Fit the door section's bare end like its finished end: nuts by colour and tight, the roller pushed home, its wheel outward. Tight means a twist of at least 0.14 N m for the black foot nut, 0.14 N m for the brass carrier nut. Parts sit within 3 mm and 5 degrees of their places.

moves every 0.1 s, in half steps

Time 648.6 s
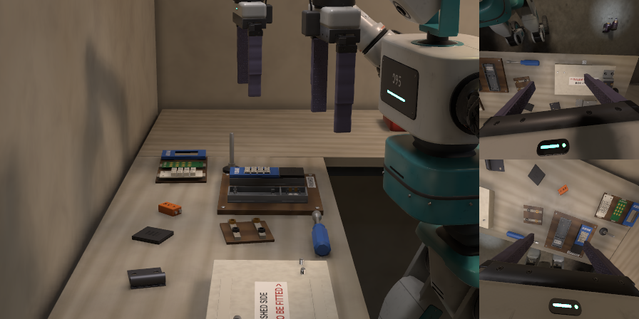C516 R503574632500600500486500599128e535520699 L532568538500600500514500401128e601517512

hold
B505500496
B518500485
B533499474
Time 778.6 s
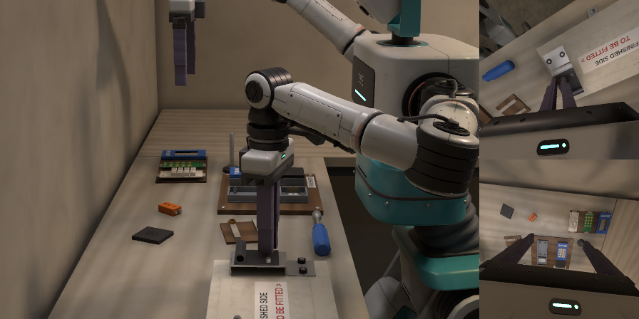C516 R469574661500600500509500600128e524525710 L509623540500600500463500407012e564570491

hold
L500500500500500500500
Le502492500
L500500500500492500500
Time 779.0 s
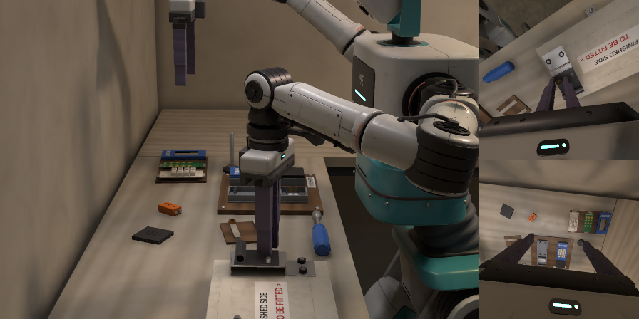C516 R469574661500600500509500600128e524525710 L509623540500600500462500408021e564569491

L500500500500454500500
L500500500500412500500
L500500500500392500500
L500500500500388500500
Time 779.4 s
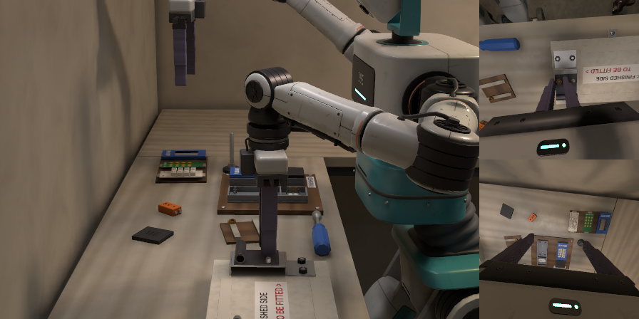C516 R469574661500600500509500600128e524524710 L509623540500600500515500401021e564569491

L500500500500388500500
L500500500500388500500
L500500500500390500500e504492500
L500500500500390500500
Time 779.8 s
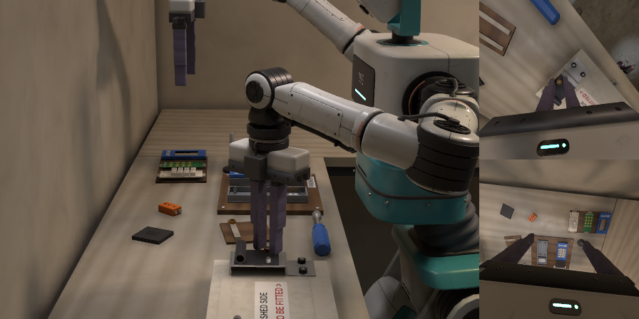C516 R469574661500600500509500600128e524525710 L509623540500600500584500445021e564569491

L500498500500388500500
L500500500500388500500
L500500500500388500500
L500500500500388500500
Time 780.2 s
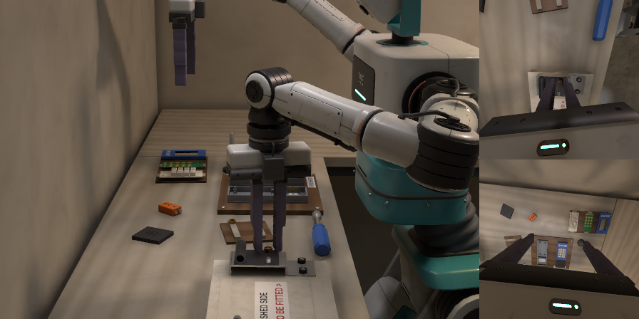C516 R469574661500600500509500600128e524525710 L509623540500600500597500525021e564569491

L500500500500388500500
L500500500500388500500e502496500
L500500500500388500500
L500500500500388500500
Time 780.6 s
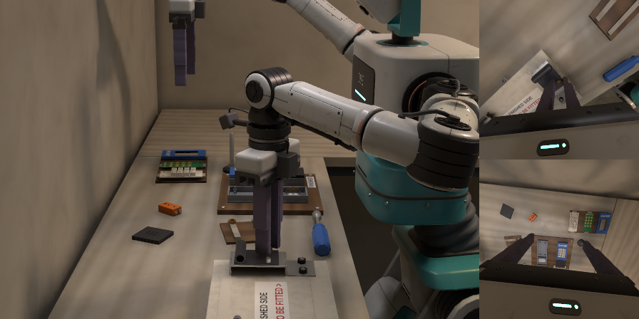C516 R469574661500600500509500600128e524525710 L509623540500600500546500589021e564568491

L500500500500390500500
L500500500500390500500
L500500500500388500500e502496500
L500500500500388500500
